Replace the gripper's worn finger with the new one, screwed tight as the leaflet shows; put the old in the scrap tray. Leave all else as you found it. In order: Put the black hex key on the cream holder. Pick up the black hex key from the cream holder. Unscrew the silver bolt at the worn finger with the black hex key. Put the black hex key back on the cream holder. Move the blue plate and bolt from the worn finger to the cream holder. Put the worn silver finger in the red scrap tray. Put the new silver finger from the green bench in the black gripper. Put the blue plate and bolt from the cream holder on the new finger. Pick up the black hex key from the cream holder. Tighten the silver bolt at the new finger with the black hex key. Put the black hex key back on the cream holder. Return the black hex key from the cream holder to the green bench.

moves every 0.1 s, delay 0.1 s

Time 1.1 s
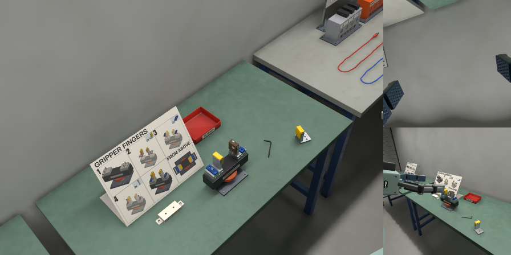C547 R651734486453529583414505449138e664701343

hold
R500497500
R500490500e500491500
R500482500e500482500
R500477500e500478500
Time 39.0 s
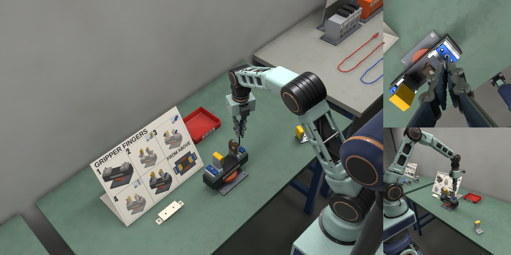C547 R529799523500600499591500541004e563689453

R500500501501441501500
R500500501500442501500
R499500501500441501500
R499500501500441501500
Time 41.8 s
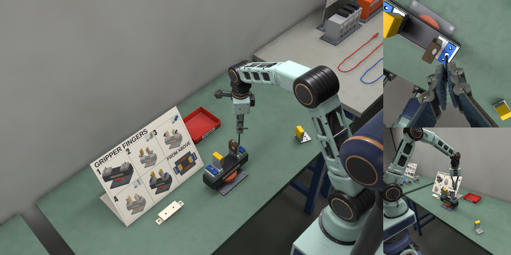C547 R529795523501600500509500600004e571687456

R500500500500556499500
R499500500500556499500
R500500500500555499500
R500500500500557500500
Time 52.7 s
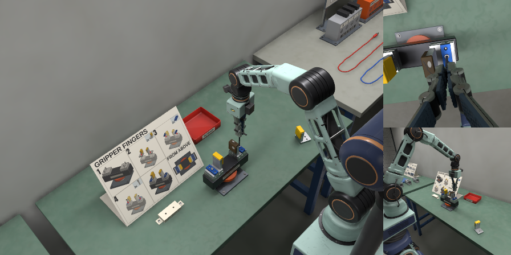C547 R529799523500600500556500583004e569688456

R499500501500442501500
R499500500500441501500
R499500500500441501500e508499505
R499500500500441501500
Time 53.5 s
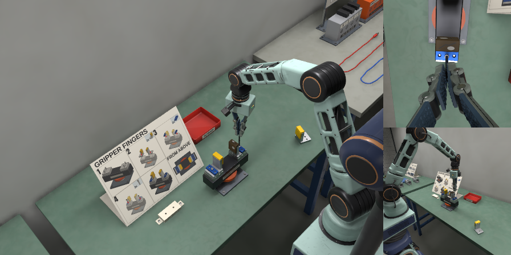C547 R529799523500600500408500538004e577688463

R500500500499442502500
R499499500499447501500
R499498500500468501500
R500497500500493501500
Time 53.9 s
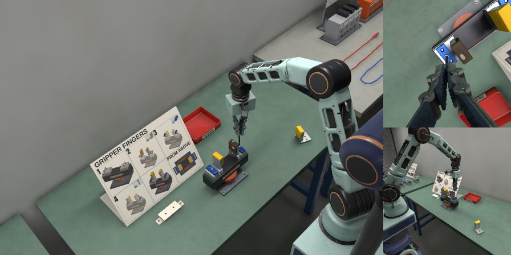C547 R529799523500600499408500460004e582689467

R500495500500505501500
R500494500500510500500
R500493500500527499500
R500492500500546499500
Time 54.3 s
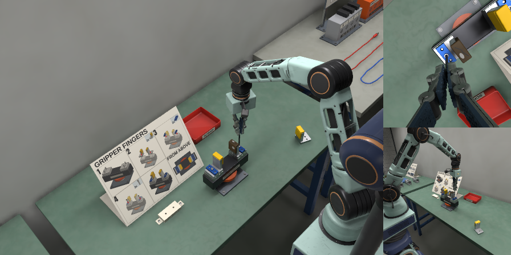C547 R529797523499600499405499469004e583688466

R500495500500555499500
R501499499500556499500
R501500500500556499500
R501500500500556499500
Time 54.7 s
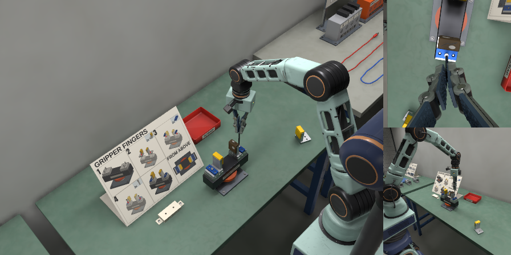C547 R529795523499600500412500548004e579687462

R500500500501556499500
R500500499501556499500
R500500499500555499500
R500500500500556500500
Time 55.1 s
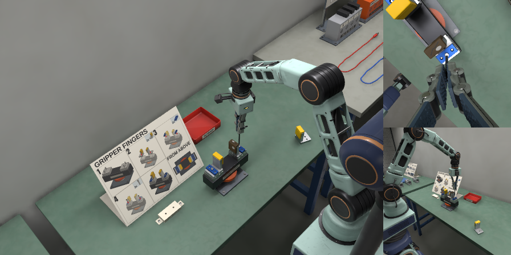C547 R529795523500600501478499598004e575686459

R500500500500556500500
R500500499501557499500
R500500500500556499500
R499500500500555500500
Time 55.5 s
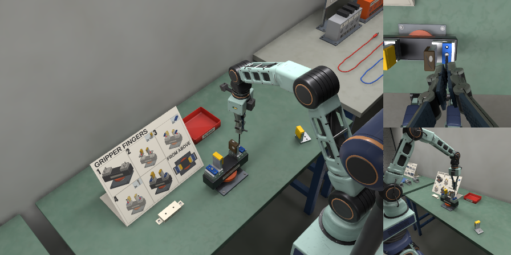C547 R529795523501600501559499581004e571686456

R499500500500556500500e487502492
R500500499501556499500
R500500500501556499500
R500500500500556499500
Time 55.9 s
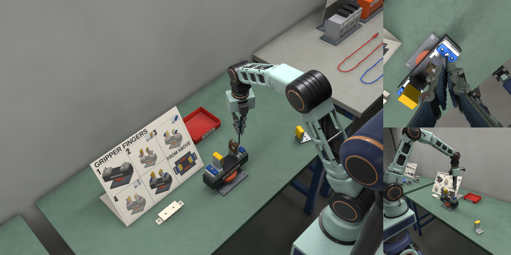C547 R529795523501600501600499510004e566687453

R500500500500556500500
R499500500500556500500
R499500500501556500500
R500500501501556499500
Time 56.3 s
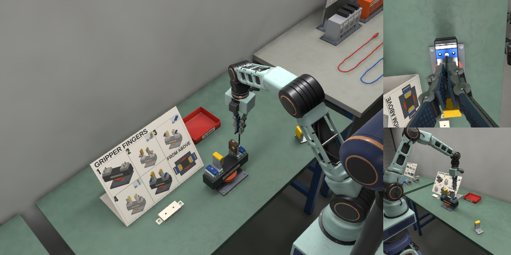C547 R529795523501600500573499432004e561688450

R500500500500556499500
R500500500500554500500
R500501501500541500500
R500502500500525499500
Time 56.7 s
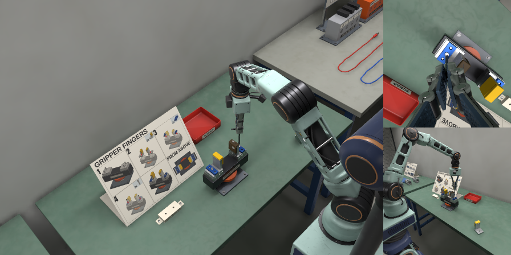C547 R529795523500600499501499400004e556690447

R500502500500512499500
R500501500
hold
hold
R500504500500500501500
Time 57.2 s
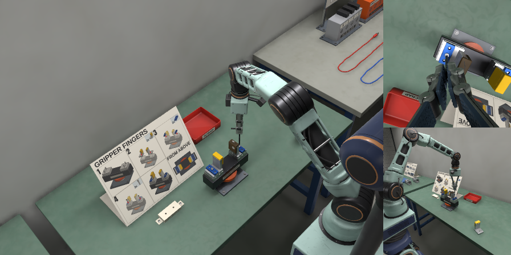C547 R529796523501600499485499401004e554692447

R500508500
R500509500
R500507500
R500504500
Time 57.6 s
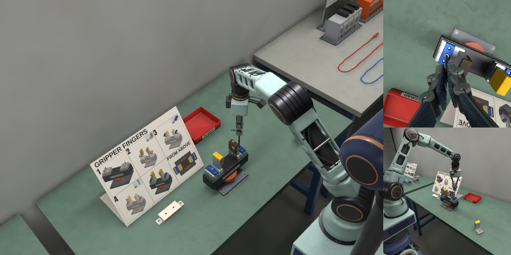C547 R529798523500600499485499401004e553692448

hold
hold
R500501500500475500500
R500500499500451501500
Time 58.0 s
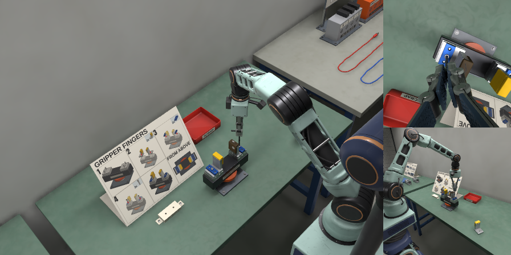C547 R529799523500600499489499401004e553692448

R500500500500441501500
R500500500500440501500
R500500500500441501500
R500500500500441501500
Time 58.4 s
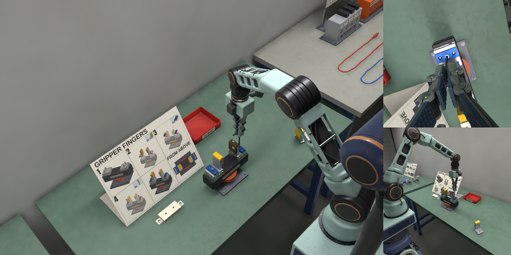C547 R529799523501600500570499428004e559690451

R500500500500442501500
R500500501500442501500
R500500501500441501500
R500500501500442501500e509498505
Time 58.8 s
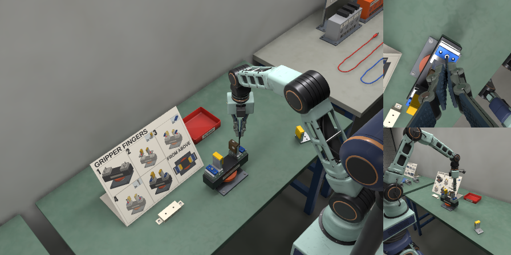C547 R529799523500600501600500509004e565688454

R500500501500441501500
R500500501501441501500
R499500501501441501500
R499500501501442501500
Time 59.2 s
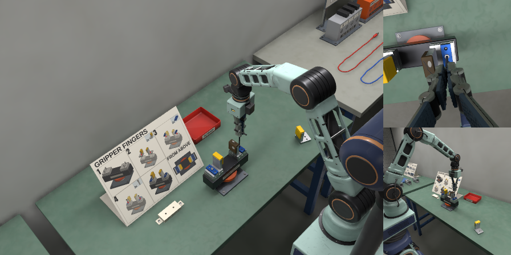C547 R529799523500600501556500583004e569687456

R499500501500441501500
R500500501500441501500
R500500500500442501500
R499500500500442501500
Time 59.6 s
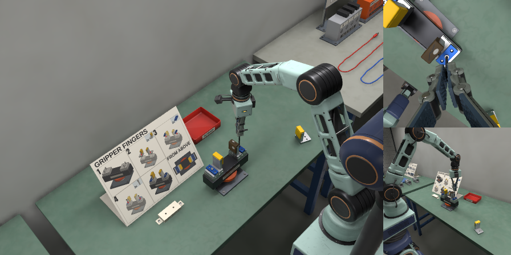C547 R529799523499600500471499596004e574687460

R499500500500441501500
R499500500500441501500
R500500500500441502500
R500500501500441502500
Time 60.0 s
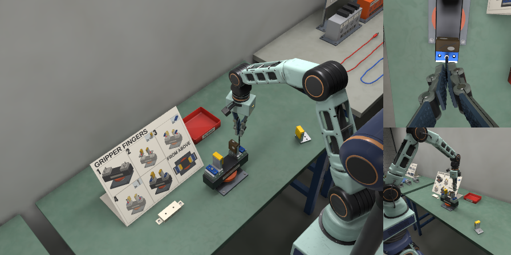C547 R529799523500600500407500538004e579688463

R499500501500442501500
R499500500500446501500
R499499500500469501500
R500498500500493501500
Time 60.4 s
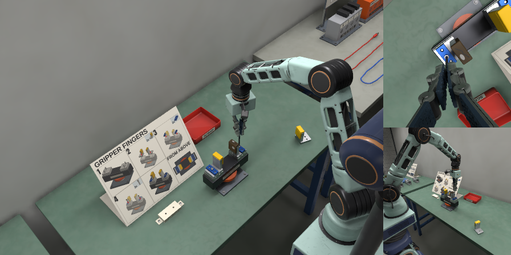C547 R529799523499600499409499459004e584689468

hold
R499499500501502500500
hold
hold
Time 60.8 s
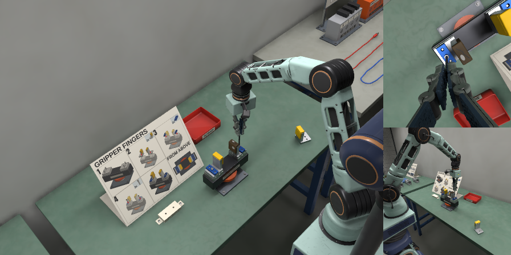C547 R529798523499600499409499459004e584689468

hold
R500489500
R499476500
R498464497500502500500
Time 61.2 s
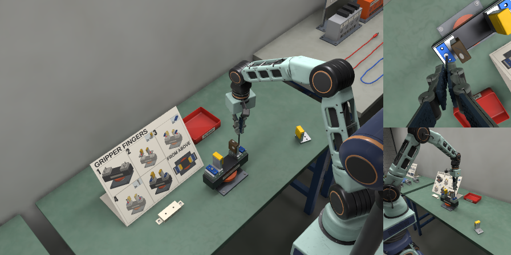C547 R528795523499600500409499460004e584688467

R493460494499507500500
R480465485499520500500
R468478476499531499500
R460488470500538498500
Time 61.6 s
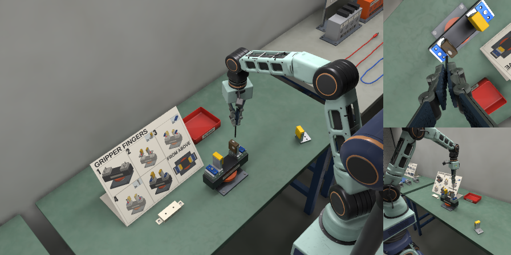C547 R523780519498600499402498479004e585685461

R458495469500540499500
R458501469500540500500
R460506470500539500500
R460513470500539500500
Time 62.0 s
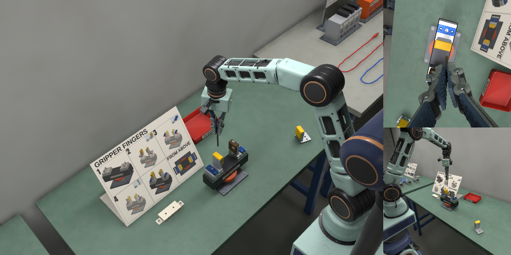C547 R505778505499600500407499537004e575685456

R460517471500538500500
R462521472500536500500
R464524474501535501500
R465528474501534501500
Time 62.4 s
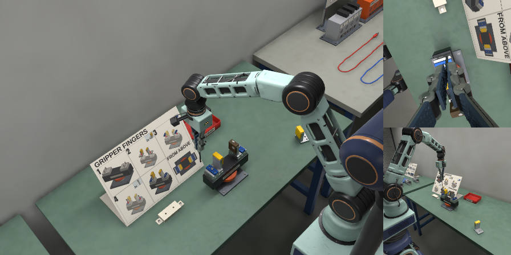C547 R488786493500600500441500581004e563689453

R467531474500533500500
R468533476500531501500
R470534478500529501500
R471536479500528501500
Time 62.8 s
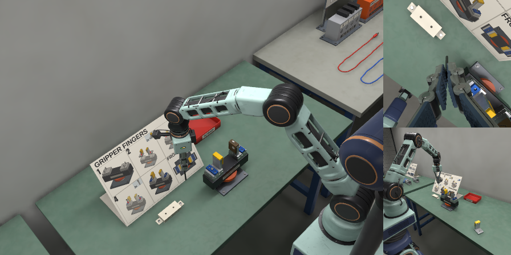C547 R473800482500600501485499599004e550696450

R472538480501527501500
R476538482501523501500
R481537485500518501500
R490530493500510501500
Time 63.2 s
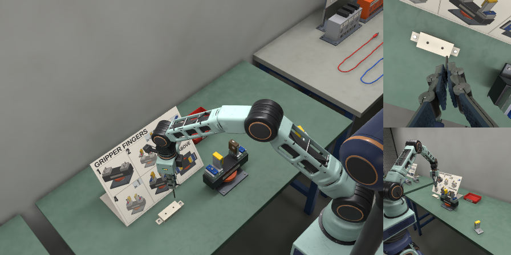C547 R462816473500600501523499597004e537706446

R496521498500504501500
R500510500
hold
R500499500500500500500
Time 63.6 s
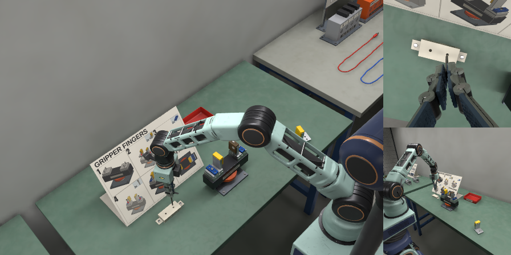C547 R460824472499600501529499596004e533711446

hold
R500501500
R501505500
R501509500
R501510501500500499500
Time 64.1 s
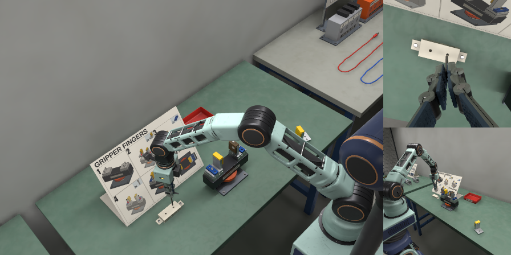C547 R460825472499600501529499596004e533712446

R501509501
hold
R500501500
hold
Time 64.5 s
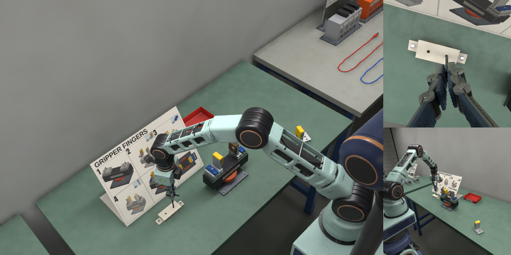C547 R460828472500600501529499596004e532714446

hold
hold
R500502499500500501500
R500503499
R500504500
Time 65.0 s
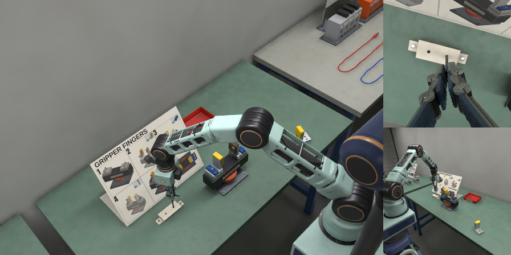C547 R460829472499600501529499596004e532713446

R500505501
R500505501
R500504500
R500505499
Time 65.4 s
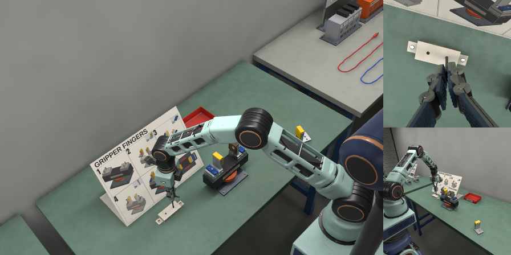C547 R460831472499600501529499596004e531714447

hold
R500502500
hold
hold
R500501500500500500520
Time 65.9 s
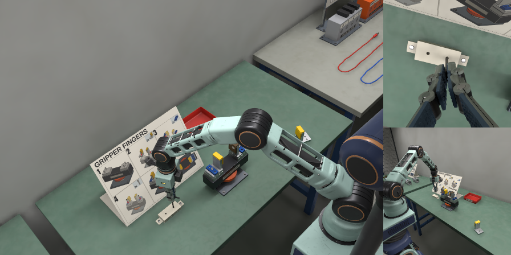C547 R460832472499600501529499596004e531715447

hold
hold
hold
hold
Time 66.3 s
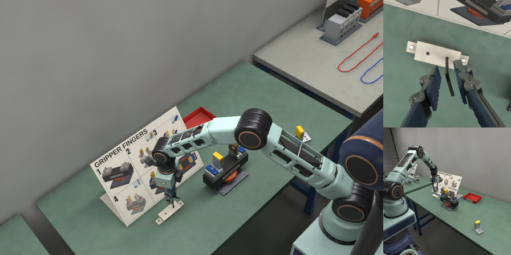C547 R460832472499600501529499596026e531715447

hold
hold
hold
R500488501500500500540
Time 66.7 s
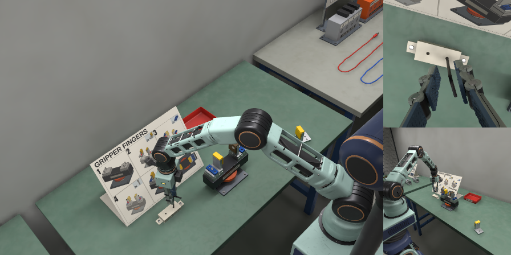C547 R460832472499600501529499596026e531715447

R503476503500498500500
R514470511499494501500
R526468520498489502500
R532467525497486503500
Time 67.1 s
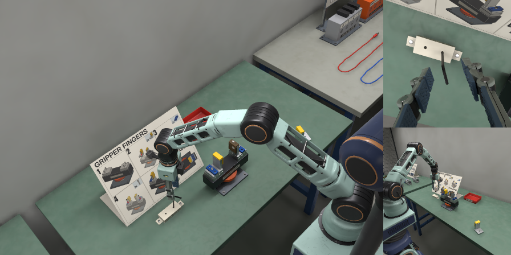C547 R464822475498600500523500597056e535709447

R534469525497485503500
R535469526497485502500
R535470526498485502500
R535471527498484503500
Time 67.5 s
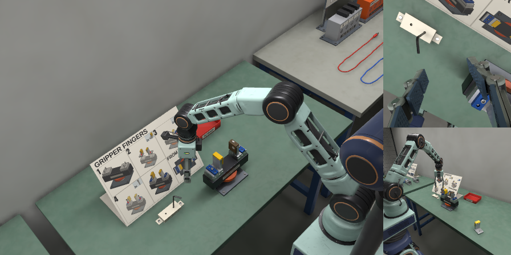C547 R479808487493600496501504600066e551697454

R536473527498484503500
R537475528498484503500
R538479528498484504500
R541484530498483505500
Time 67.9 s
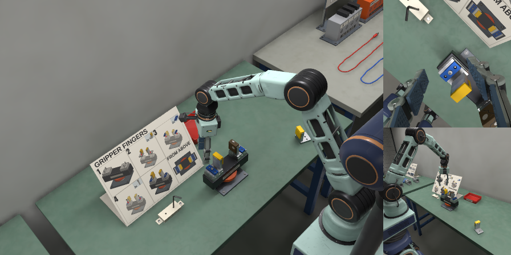C547 R495797499490599492476505597066e565690458

R541490530498482505500
R540499531499482505500e521500512
R541507531499482505500e519504515
R539517529499483505500e519508521
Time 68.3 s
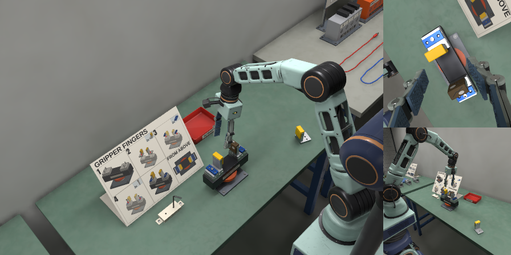C547 R513794512484598487451504587066e578688463

R536524528500485505500e518512524
R529533522500488504500
R520536514500492502500
R511532508501495501500
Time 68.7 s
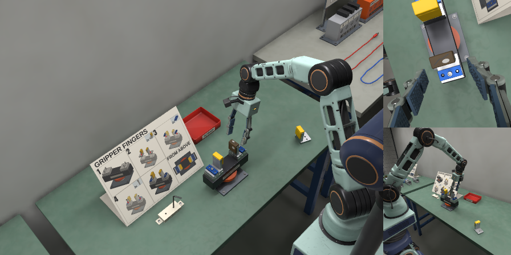C547 R528806523481597482434501575066e585693473

R504522503
R501510500
R500504500
hold
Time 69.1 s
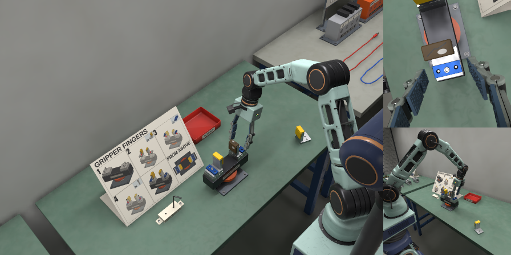C547 R530814524481597482431500573066e586697478

hold
R501506499500500500494
R501513499
R501515500
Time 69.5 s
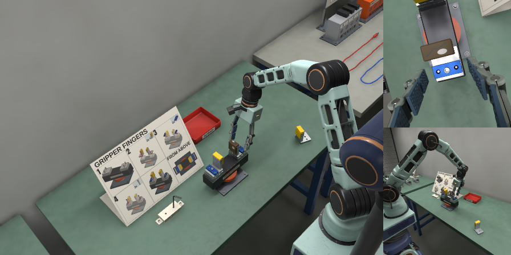C547 R530816524481597482431500573064e586697478

R501512500
hold
R500502500
hold
